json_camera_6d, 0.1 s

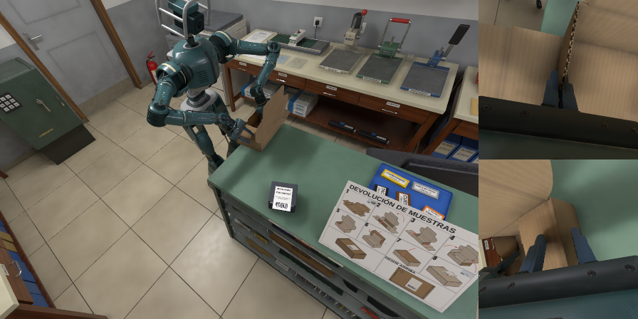R 59 -120 1202, 74 40 53, -47 88 -1, 40. L 201 -248 1374, 48 75 46, -58 66 -47, 3. Base. Camera 1786, -10 -64 -76
{"right": {"position": [0.059, -0.120, 1.202], "rotation": [0.473, 0.249, -0.845, -0.474, 0.880, -0.006], "gripper": 0.040}, "left": {"position": [0.201, -0.248, 1.374], "rotation": [0.658, 0.044, -0.751, -0.581, 0.664, -0.470], "gripper": 0.003}, "base": [0.000, 0.000, 0.000]}

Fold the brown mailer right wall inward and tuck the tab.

{"right": {"position": [0.066, -0.114, 1.212], "rotation": [0.536, 0.199, -0.820, -0.539, 0.829, -0.151], "gripper": 0.037}, "left": {"position": [0.200, -0.243, 1.381], "rotation": [0.651, 0.065, -0.756, -0.605, 0.646, -0.466], "gripper": 0.000}, "base": [0.000, 0.000, 0.000]}
